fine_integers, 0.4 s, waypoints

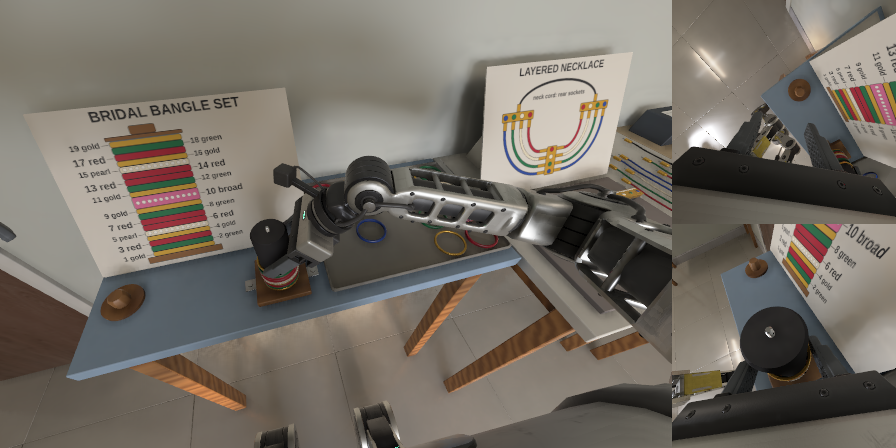R 391 36 89, 14 69 -71, 98 -20 0, 67. L 357 354 227, 0 0 -100, 70 -71 0, 60. Base. Head -11 48. Camera 117 -16 452, 65 -13 -75, -20 -98 0
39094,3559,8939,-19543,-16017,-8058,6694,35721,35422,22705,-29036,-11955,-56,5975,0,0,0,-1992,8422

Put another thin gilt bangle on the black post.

39098,3603,8177,-19546,-16019,-8067,7894,35724,35427,22698,-29036,-11954,-55,5975,0,2,3,-1998,8421
